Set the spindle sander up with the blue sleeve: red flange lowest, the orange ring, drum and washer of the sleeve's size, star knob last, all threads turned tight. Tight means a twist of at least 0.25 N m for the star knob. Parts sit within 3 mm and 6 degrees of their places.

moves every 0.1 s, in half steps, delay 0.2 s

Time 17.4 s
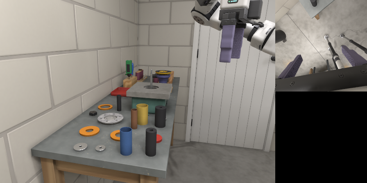C516 R551515358499600499559501580110e564475446

hold
B505502500
B516507500
B531513500
B544518501
B551520501
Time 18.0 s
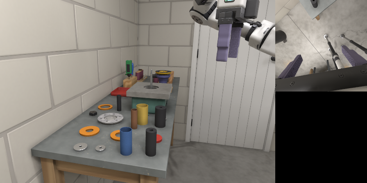C516 R546515360499600499559501580110e558475448

B551520501
B543517500
B529512500
B513506500
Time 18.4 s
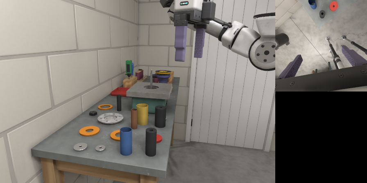C516 R522516366500600499559501581110e537475453

hold
hold
hold
hold
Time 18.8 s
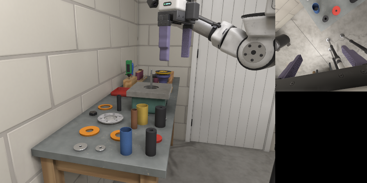C516 R521515366499600499559501581110e534475454

hold
hold
R498518518497498497464
R495538540495498491500
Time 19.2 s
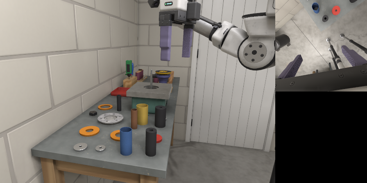C516 R521515366499600499559501581110e534475454

R492558562492496488500
R491568571491496486500
R492574575491496486500e559568566
R491574577490496484500e571548560
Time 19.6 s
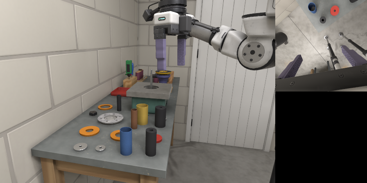C516 R519525376507600494557501582099e539489464

R491574577490494484500e569552552
R491574577490494484500e559568543
R490576575491496486500e553568532
R491578573493496486500e557538529
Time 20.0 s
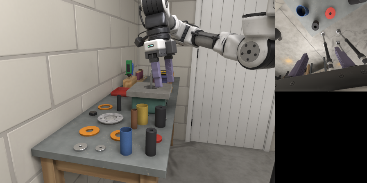C516 R518541392518598488554501584074e552501475

R493582566493496486500e550530523
R494586561492494484500e537540517
R495592553490494484500
R496594544491496486500
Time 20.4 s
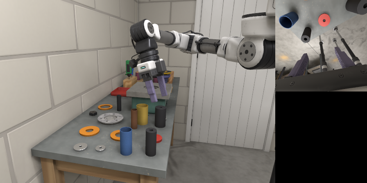C516 R516560407531593482551500586074e562510480

R498592530494496487500
R499584522496496489500e501540497
R499568511497496492500
R500552506
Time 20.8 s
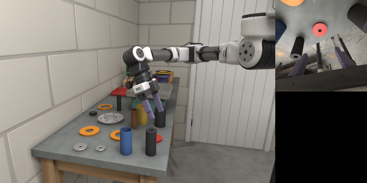C516 R515576412539590478549500587074e564522480

R499530503
hold
hold
hold
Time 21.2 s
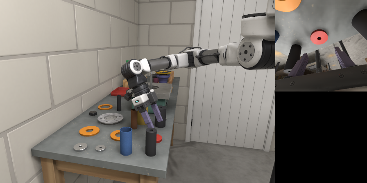C516 R515583413540589478548500588074e565525480

hold
R502518499
R502536499
R502546499
R500540500
R502536499
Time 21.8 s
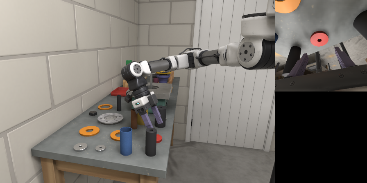C516 R516588413540589478548500588074e565528479

R501528502
R501522502
R500516500
R499510498
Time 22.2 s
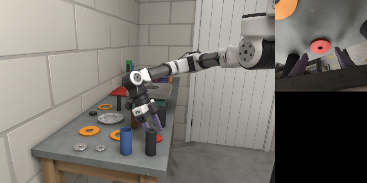C516 R516595413540589478548500588074e565531479

R500504500
hold
R500500500500502500460
R500500500500500500460
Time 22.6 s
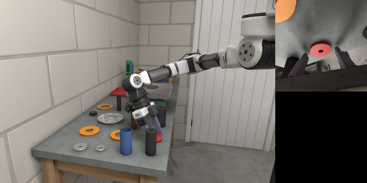C516 R516596413540589478548500588074e565532479

R500500500500500500460
R500500500500500500460
R500500500500500500460
R500500500500500500490
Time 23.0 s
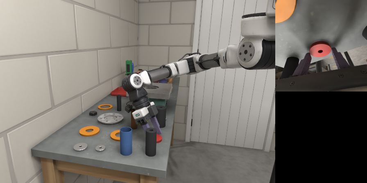C516 R516596413540589478548500588057e565532479

R500500500500500500490
R500500500500500500490
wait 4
R500476500e499480504
R501450504500502500500
R499422511500512500500
R498406520499522498500
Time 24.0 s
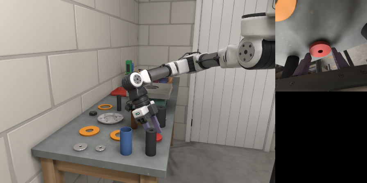C516 R516592413539589478548500587057e565529479

R499398534499530498500
R502400548500530500500e553452518
R503410564500532500500e558450516
R503420575500532500500e564452514
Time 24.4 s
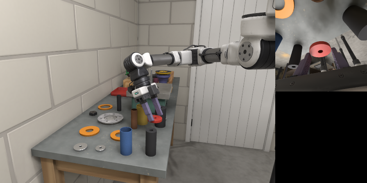C516 R516572420535589471563500577057e573520483

R502432586499532498500
R500438593500532500500e561430504
R502450599500530500500e558434501
R504454602500530500500
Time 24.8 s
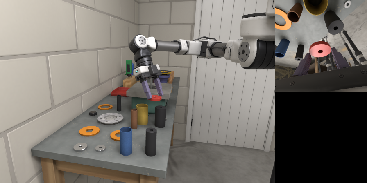C516 R516558436528589464579500561057e586510485

R502460605500532500500
R502462605500532500500e537464496
R502462605500532500500e533448493
R502462605500530500500e521454493
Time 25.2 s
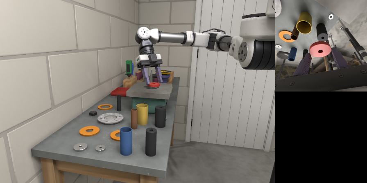C516 R516549458519589458591500542057e595502484

R500462606502530499500
R500462606502530499500
R501462601502530499500
R502464597501530502500
